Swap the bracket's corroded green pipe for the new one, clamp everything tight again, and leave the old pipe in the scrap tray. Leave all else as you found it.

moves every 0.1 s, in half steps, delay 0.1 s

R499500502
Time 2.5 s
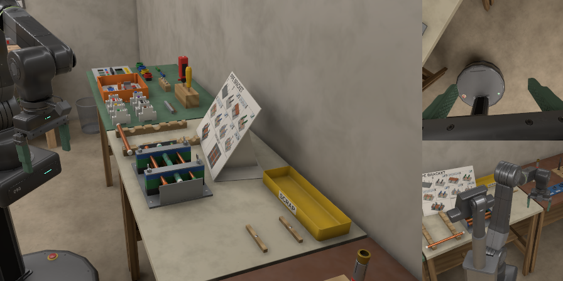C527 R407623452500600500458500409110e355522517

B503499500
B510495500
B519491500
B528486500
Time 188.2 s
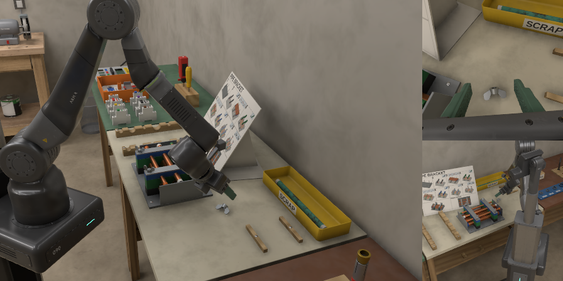C527 R517671490545575549573500432066e455541466

R498544499
R497536501
R496526500
R496520500
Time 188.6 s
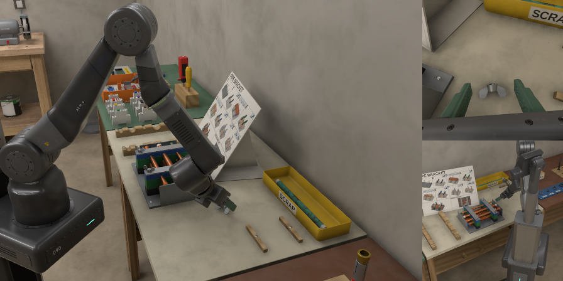C527 R517681490545574550574500433066e462547465

R498514499
R498510499500500500460
R498504499500500500460
R498500499500500500460
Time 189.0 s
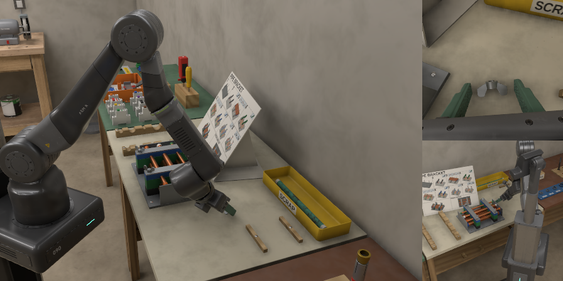C527 R517684490545574550574500433066e464549464

hold
R497498501500500500460
R497498501500500500490
R498498499500500500490
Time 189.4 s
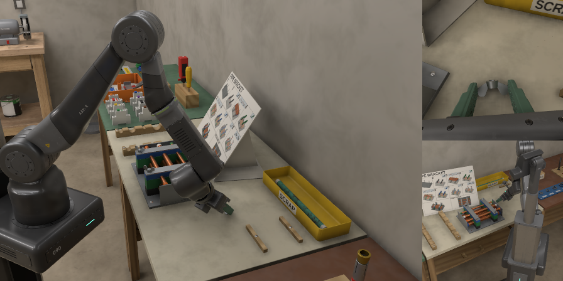C527 R517684491544574550574501433047e464549464

R496498498501500498490
hold
hold
hold
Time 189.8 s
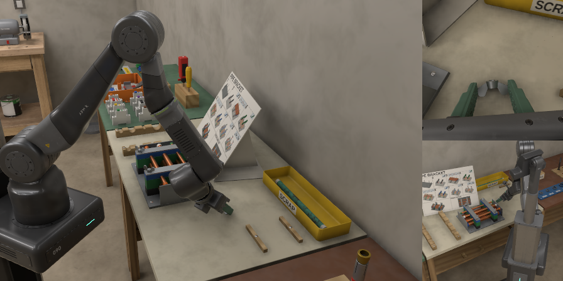C527 R517684490545574550574500433047e464549464

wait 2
R498492499
R500486500
R497486501
R497486501498500499500
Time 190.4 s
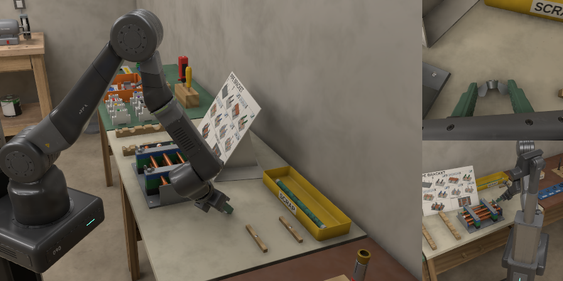C527 R517682490545574550574500433047e464548464

R498482499
R498480499
R498478499
R498474499499502502500
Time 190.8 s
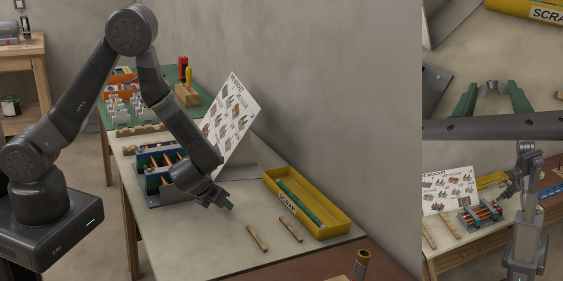C527 R517678491545574550574500433047e460545465

R496476498490510511500
R495478496479518521500
R498484495476520524500
R501490494478522523500
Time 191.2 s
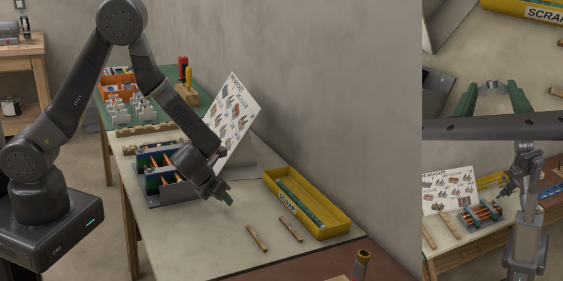C527 R516674490540583538568501427047e452539474

R501492494478522523500
R500492496479522526500
R499494497478526534500
R497496497473532543500
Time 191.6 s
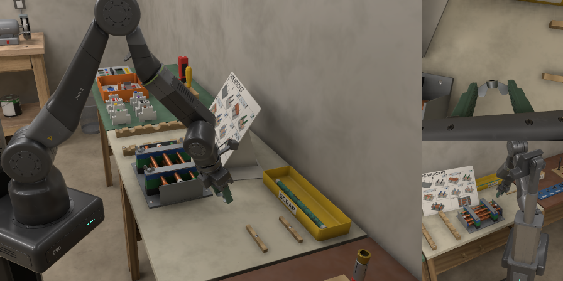C527 R517672489526595519555501416047e451539483

R498498495473536549500
R497502497474540556500
R494506499478542561500
R490510502484542563500
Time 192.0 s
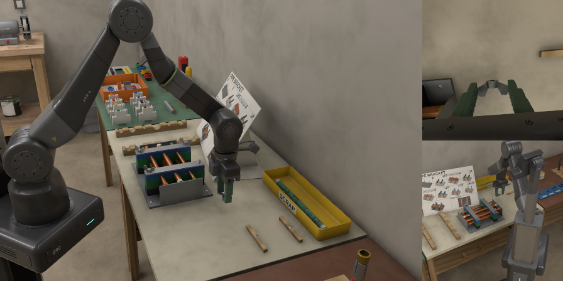C527 R516672488489599497529500404047e461549489

R488512503490542564500
R487514505496540566500
R487514505501536560500
R488516503502530547500
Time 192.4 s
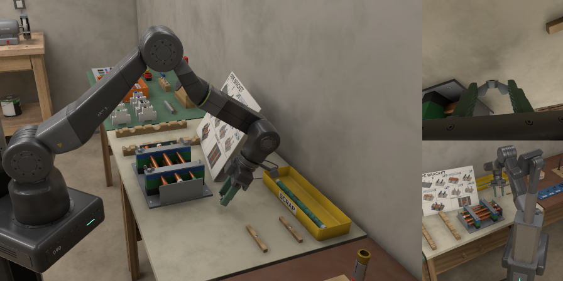C527 R515676490442582501497500400047e479570488

R490514502504520530500
R495516502
R496514500
R496510500500500500500
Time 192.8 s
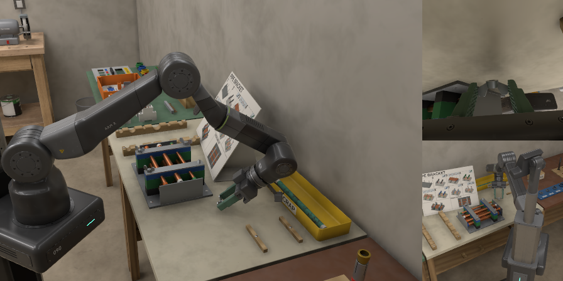C527 R514679490429570511485500401047e484578486

R498508499
R498510499
R498508499
R498504499
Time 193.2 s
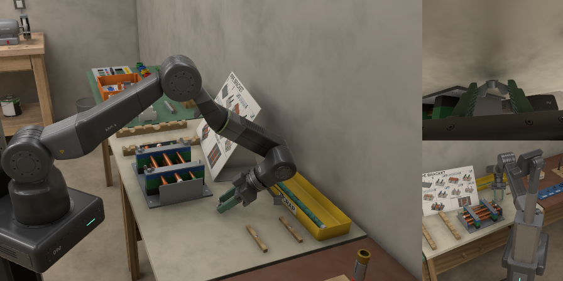C527 R514682490429569511485500401047e485580486

hold
hold
R496500498501500507500
R496502498503500512500
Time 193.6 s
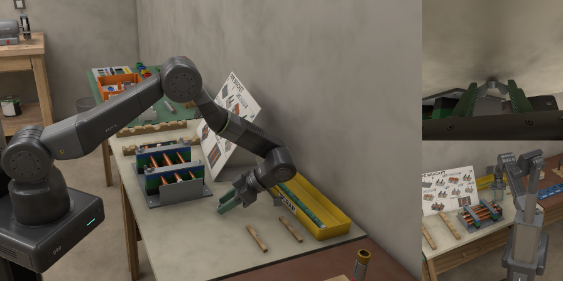C527 R514682490428569511485500401047e486581486

R498504499503500512500
R496504498502500510519
R496504500500500504500
hold
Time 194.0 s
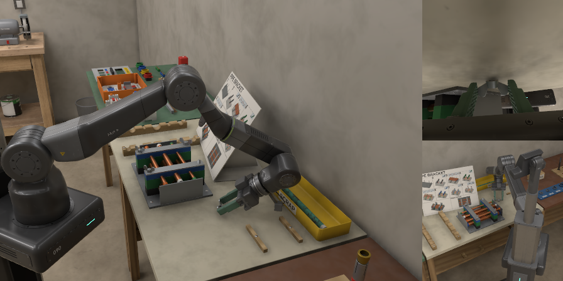C527 R514682490422562512485501401047e488586486

hold
hold
hold
hold
